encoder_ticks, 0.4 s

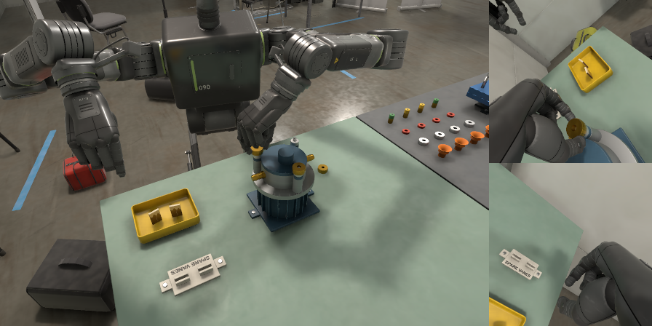R joints 119 50 -80 95 -94 81 -148, 565 -219 1051, 0 1 -100, 97 26 0, 7, tips 15 31 124, 15 63 125, 6 44 74, -10 40 66, -22 39 60. L joints 112 39 -83 100 111 -67 -15, 480 53 982, 0 0 -100, -22 98 0, 13, tips 16 -27 125, 15 -66 126, 7 -45 62, -10 -43 56, -22 -42 51. Torso joints 177. Base. Camera 1037 -50 1417, -76 10 -65, 17 98 -5
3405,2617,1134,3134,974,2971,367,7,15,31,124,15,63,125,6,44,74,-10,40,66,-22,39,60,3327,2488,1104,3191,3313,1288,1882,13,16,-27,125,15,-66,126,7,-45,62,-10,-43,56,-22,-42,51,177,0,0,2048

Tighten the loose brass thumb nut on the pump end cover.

3396,2616,1148,3135,969,2979,366,7,14,31,125,15,63,125,6,43,73,-10,40,66,-21,39,60,3262,2339,1179,2932,3500,981,1298,0,16,-40,121,17,-53,122,7,-45,62,-11,-44,55,-21,-41,51,176,0,0,2048
